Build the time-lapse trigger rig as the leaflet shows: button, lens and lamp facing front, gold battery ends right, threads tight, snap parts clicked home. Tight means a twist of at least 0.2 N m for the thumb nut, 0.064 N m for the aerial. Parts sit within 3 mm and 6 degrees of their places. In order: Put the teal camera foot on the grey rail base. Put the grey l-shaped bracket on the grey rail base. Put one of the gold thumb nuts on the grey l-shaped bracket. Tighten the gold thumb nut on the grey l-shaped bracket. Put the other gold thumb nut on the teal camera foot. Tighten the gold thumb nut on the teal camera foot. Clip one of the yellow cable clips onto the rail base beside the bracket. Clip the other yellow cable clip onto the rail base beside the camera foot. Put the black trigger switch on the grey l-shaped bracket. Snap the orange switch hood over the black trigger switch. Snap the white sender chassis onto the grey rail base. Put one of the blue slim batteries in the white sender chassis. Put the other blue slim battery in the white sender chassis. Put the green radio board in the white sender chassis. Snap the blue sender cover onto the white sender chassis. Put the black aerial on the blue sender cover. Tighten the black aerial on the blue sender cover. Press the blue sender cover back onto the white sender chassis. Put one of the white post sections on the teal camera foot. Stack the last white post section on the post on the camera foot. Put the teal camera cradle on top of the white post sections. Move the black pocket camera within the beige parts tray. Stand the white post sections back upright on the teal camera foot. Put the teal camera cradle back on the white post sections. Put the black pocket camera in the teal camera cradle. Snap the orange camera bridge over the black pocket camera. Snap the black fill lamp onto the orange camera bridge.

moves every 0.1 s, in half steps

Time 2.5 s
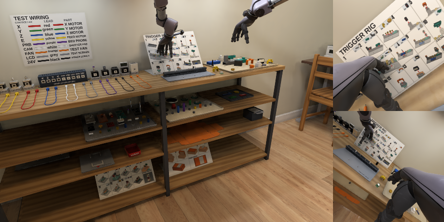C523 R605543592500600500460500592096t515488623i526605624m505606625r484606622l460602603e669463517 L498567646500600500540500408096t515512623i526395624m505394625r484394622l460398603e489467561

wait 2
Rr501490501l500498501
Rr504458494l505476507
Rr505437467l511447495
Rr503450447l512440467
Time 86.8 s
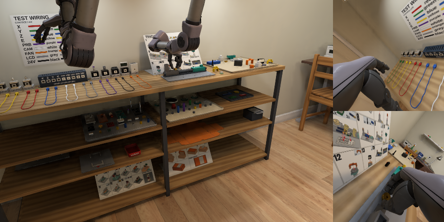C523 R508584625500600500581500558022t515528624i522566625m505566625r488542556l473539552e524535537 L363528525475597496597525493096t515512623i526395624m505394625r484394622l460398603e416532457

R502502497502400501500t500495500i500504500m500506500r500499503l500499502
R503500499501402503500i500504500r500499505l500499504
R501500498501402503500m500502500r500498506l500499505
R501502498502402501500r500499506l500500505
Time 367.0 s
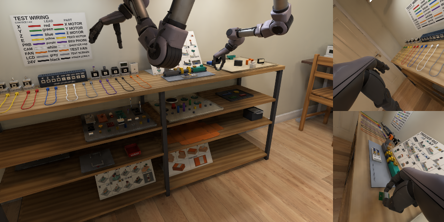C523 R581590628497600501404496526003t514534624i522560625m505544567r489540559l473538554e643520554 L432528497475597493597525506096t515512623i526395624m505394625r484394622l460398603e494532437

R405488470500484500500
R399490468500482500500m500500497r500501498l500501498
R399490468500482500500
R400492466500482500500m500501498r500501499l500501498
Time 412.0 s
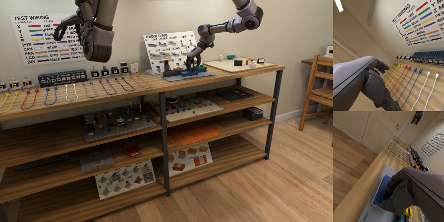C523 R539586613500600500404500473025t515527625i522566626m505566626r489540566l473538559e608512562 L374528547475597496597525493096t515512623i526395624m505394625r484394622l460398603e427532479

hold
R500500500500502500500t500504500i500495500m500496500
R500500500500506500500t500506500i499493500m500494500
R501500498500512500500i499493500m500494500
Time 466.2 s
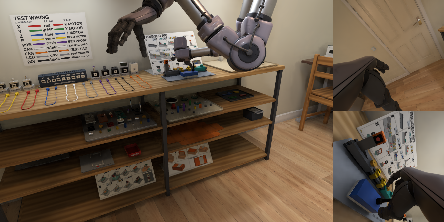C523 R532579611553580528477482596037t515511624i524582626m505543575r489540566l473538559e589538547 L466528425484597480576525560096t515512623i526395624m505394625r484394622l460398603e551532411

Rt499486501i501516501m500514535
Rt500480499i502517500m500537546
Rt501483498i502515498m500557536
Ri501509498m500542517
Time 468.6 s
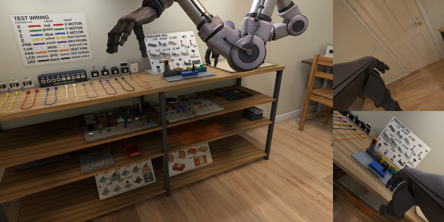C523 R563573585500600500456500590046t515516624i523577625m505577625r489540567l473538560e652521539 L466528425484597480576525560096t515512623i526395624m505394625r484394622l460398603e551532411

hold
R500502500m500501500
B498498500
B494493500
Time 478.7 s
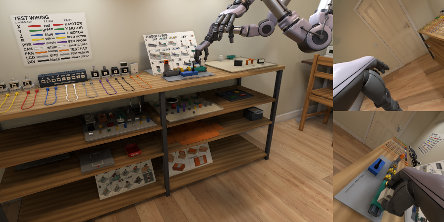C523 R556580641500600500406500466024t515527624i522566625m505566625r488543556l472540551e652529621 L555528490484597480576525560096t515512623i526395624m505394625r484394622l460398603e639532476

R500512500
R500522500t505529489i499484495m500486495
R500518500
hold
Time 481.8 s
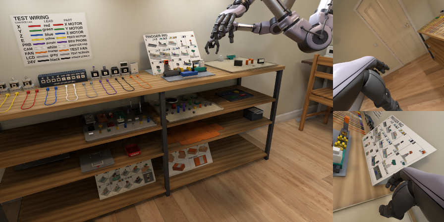C523 R585573689500600500408500538047t515516624i523578625m505577625r489540566l473537559e681528647 L555528490484597480576525560096t515512623i526395624m505394625r484394622l460398603e639532476

R549508579503536499500
R549508579503536499500
R548506581500536500500
R549508582500536500500
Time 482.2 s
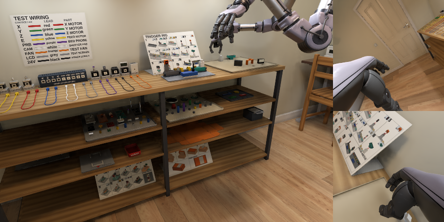C523 R595574706500600500421500562047t515516624i523578625m505577625r489540566l473537559e688523654 L555528490484597480576525560096t515512623i526395624m505394625r484394622l460398603e639532476

R548508581502536501500
R550508580502536501500
R549506579500536500500
R547510578501536498500
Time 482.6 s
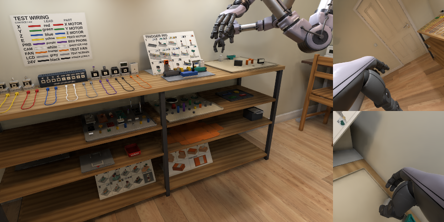C523 R606576723500600500441500580047t515516624i523578625m505577625r489540566l473537559e690519660 L555528490484597480576525560096t515512623i526395624m505394625r484394622l460398603e639532476

R541512572503532499500
R528522545503522499500
R515530521500510500500
R504524505
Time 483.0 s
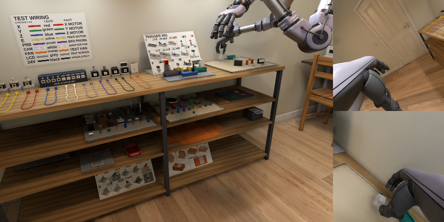C523 R611581732500600500452500588047t515516624i523578625m505577625r489540566l473537559e688518661 L555528490484597480576525560096t515512623i526395624m505394625r484394622l460398603e640532476

hold
hold
hold
R498516499
R500532500500502500500
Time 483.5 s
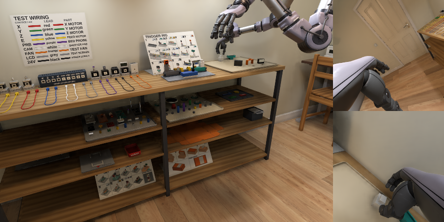C523 R611582732500600500452500588047t515516624i523578625m505577625r489540566l473537559e687518660 L555528491484597480576525560096t515512623i526395624m505394625r484394622l460398603e640532476

R498540499
R500540500
R500536500
R500526500
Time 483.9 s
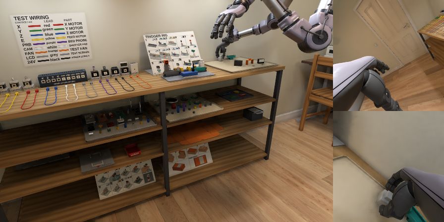C523 R611591732500600500452500588047t515516624i523578625m505577625r489540566l473537559e682520657 L555528490484597480576525560096t515512623i526395624m505394625r484394622l460398603e640532476

R500514500
hold
hold
hold
R500500500500496500500t500502500i500498500m500498500
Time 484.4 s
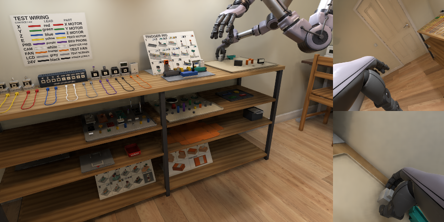C523 R611592732500600500452500588047t515516624i523578625m505577625r489540566l473537559e680521657 L555528490484597480576525560096t515512623i526395624m505394625r484394622l460398603e640532476

R500500500500494500500t500505500i500495500m500495500
Rt500508500i499492500m500492500
Rt500510500i499490500m500490500
Rt500510500i499489500m500489500
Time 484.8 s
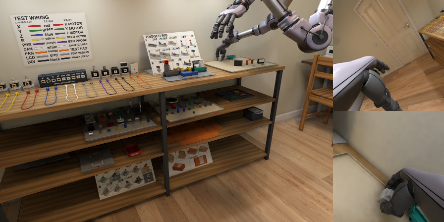C523 R611592732500600500450500587031t515523624i522570625m505569625r489540566l473537559e681521657 L555528490484597480576525560096t515512623i526395624m505394625r484394622l460398603e639532476

Rt500510500i500495500m500495500
Rt500503499i500498499m500498499
R500498500t501516495i499493497m500493496r500500498l500500498
R500482500t503526490i499486495m500487494r500500497
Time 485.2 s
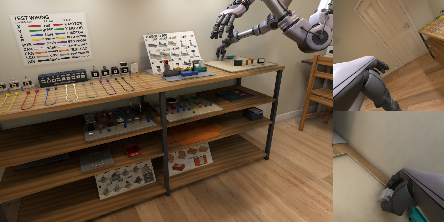C523 R611592732500600500450500587026t515525624i522566625m505566625r489540565l473537559e681521657 L555528490484597480576525560096t515512623i526395624m505394625r484394622l460398603e639532476

R496464495500496500500t503530489i499485495m500486494l500500497
R484460473500488500500t503530489i499484495m500485494r500500497
R469470449500478500500r500500497l500500498
R456476428498468499500l500500498
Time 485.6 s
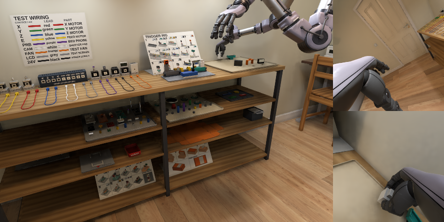C523 R609586728500600501445499584024t515527624i522566625m505566625r489540562l473537556e686520658 L555528491484597480576525560096t515512623i526395624m505394625r484394622l460398603e639532476

R451480418498464499500r500500497l500500498
R447480413500462500500
R448482411499462502500t504529489r500501497l500501498
R447480413499460502500
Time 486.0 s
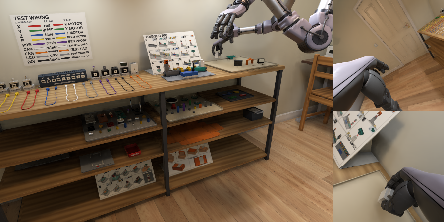C523 R597581708500600501423499564024t515527624i522566625m505566625r488541558l473538553e687524653 L555528490484597480576525560096t515512623i526395624m505394625r484394622l460398603e639532476

R447480416498462499500
R447480413498462499500r500501499l500501499
R447480413500462500500
R447480413500460500500
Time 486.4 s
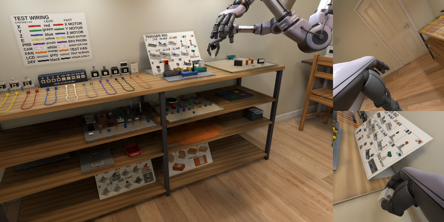C523 R586577690500600501408500540024t515527624i522566625m505566625r488542556l473539552e682528647 L555528490484597480576525560096t515512623i526395624m505394625r484394622l460398603e640532476

R448480414497462501500r500501499l500501499
R448478414497462501500
R447480413500462500500
R447480416500462500500
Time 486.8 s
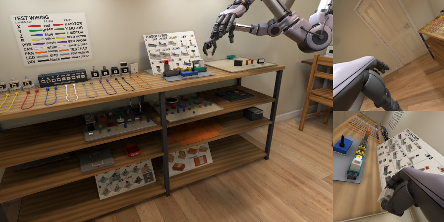C523 R575573672500600501401500512024t515527624i522566625m505566625r488543555l472540551e673530638 L555528490484597480576525560096t515512623i526395624m505394625r484394622l460398603e640532476

R447480413500462500500
R448480414500462500500
R447480413498462499500
R449480417498462499500
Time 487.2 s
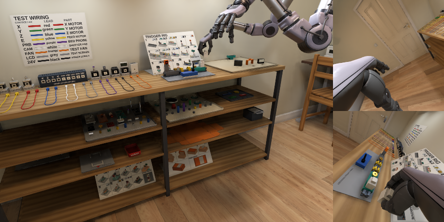C523 R563568653500600501401500484024t515527624i522566625m505566625r488543555l472540551e661531628 L555528490484597480576525560096t515512623i526395624m505394625r484394622l460398603e640532476

R455484426500466500500
R468498446500476500500
R482514472500488500500
R493514488
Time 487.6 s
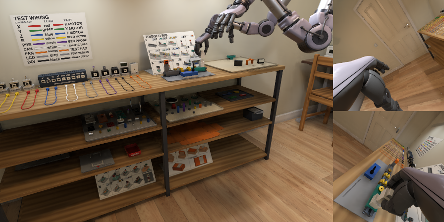C523 R556568641500600501406500466024t515527624i522566625m505566625r488543555l472540551e652529621 L555528490484597480576525560096t515512623i526395624m505394625r484394622l460398603e640532476

hold
hold
hold
R502506501497500501500
R502512501
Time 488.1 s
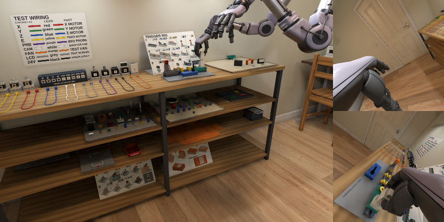C523 R556569641500600500406500466024t515527624i522566625m505566625r488543555l472540551e652529621 L555528490484597480576525560096t515512623i526395624m505394625r484394622l460398603e640532476

R502512501
R500510500
hold
hold
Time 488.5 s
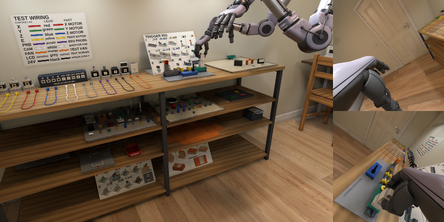C523 R556571641500600500406500466024t515527624i522566625m505566625r488543555l472540551e652529621 L555528490484597480576525560096t515512623i526395624m505394625r484394622l460398603e639532476

hold
R500512500
R500522500
R501518498
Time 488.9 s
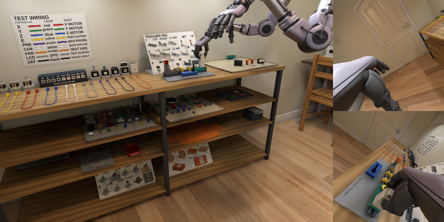C523 R556573641500600500406500466024t515527624i522566625m505566625r488543555l472540551e652529621 L555528490484597480576525560096t515512623i526395624m505394625r484394622l460398603e639532476

hold
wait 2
R500502500t502515496i499492498m500492497
R500500500t500499500i500499500m500499500
Ri500501500m500501500
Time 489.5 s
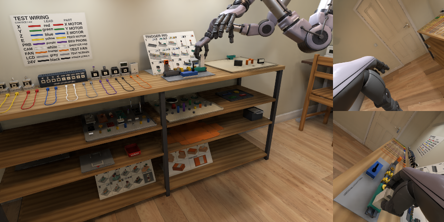C523 R556574641500600500406500466027t515525624i522566625m505566625r488543555l472540551e652529621 L555528490484597480576525560096t515512623i526395624m505394625r484394622l460398603e640532476

hold
Rt500501500i500501500m500501500
Rt500500499i500501500m500501500
Rt500496500i500505500m500505500r500500501
R500498500t500492500i501509500m500508500r500498505l500499504
R500480500t500490500i501511500m500510500r500497506
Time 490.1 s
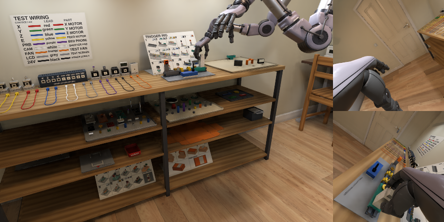C523 R556574641500600500406500466037t515521624i523572625m505572625r488542557l472540552e652529621 L555528490484597480576525560096t515512623i526395624m505394625r484394622l460398603e639532476

R502458501t500490500i501511500m500511500r500498507l500499505
R512436508t500490500i501511500m500511500r500499505l500499504
R528432516t500490500i501511500m500511500r500500504l500499504
R556452531500498500500t500489500i501511500m500511500
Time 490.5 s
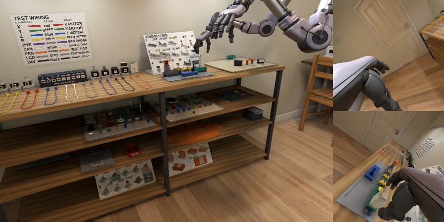C523 R558564642499600500406499466060t515510624i524585625m505584625r489540564l473538557e654529624 L555528490484597480576525560096t515512623i526395624m505394625r484394622l460398603e639532476

R577482543498496499500t500490500i501509500m500510500
R587498547
R580502545499496497500i500502500l500500501
R556512531
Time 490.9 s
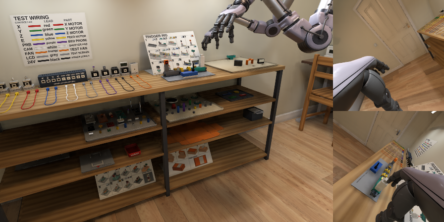C523 R576560652500600500407500464083t515498624i525596625m505596625r489540566l473538559e671530637 L555528491484597480576525560096t515512623i526395624m505394625r484394622l460398603e639532476

R531520518
R513516506
hold
hold
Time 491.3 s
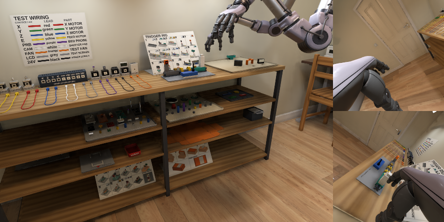C523 R580562654500600500407500463083t515498624i525596625m505596625r489540566l473538560e677530640 L555528490484597480576525560096t515512623i526395624m505394625r484394622l460398603e639532476

hold
B500497496
B499486486
B497470471
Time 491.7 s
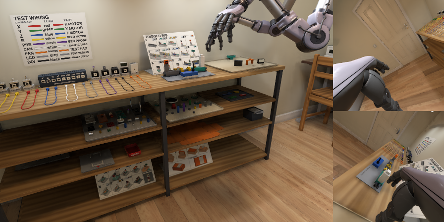C523 R583563659500600500406500466083t515498624i525596625m505596625r489540566l473538560e678530642 L554527497483597480578525558096t515512623i526395624m505394625r484394622l460398603e639532479

B494455457
B493446449
B492442445
B492445447
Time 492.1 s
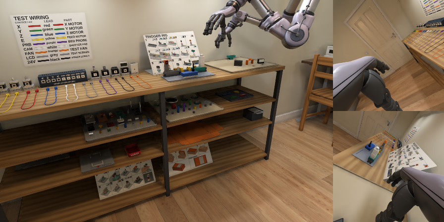C523 R610562696500600500402500480083t515498624i525596625m505596625r489540566l473538560e699530663 L556528540481597483585525546096t515512623i526395624m505394625r484394622l460398603e637532507

B493452453
B496464465
B498480481
hold
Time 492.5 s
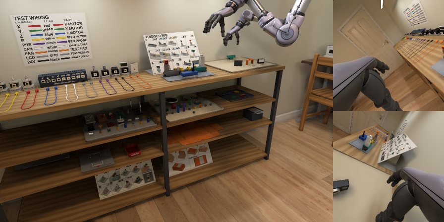C523 R628562715500600500401500489083t515498624i525596625m505596625r489540566l473538560e718530676 L561528564479597485589525538096t515512623i526395624m505394625r484394622l460398603e639532528

hold
hold
hold
hold
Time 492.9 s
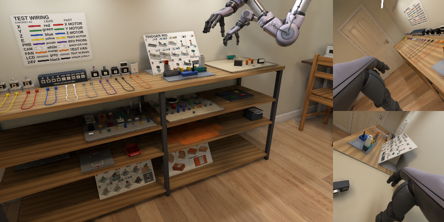C523 R627562714500600500401500489083t515498624i525596625m505596625r489540566l473538560e717530676 L560528563479597485589525538096t515512623i526395624m505394625r484394622l460398603e639532527

hold
hold
R505510518
R510522535
R520536558
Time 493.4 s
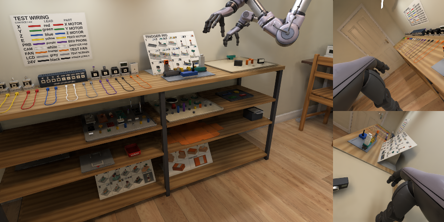C523 R629565718501600500401501489083t515498624i525596625m505596625r489540566l473538560e718529678 L560528563479597485589525538096t515512623i526395624m505394625r484394622l460398603e639532527

R523546572502500501500
R525552583
R526552586
R525550583502500501500
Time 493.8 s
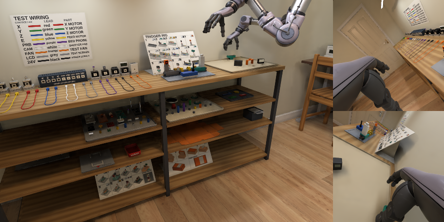C523 R634575735500600500401500489083t515498624i525596625m505596625r489540566l473538560e718524687 L560528563479597485589525538096t515512623i526395624m505394625r484394622l460398603e639532527

R523546572
R517538551503500499500
R511528531
R506518513
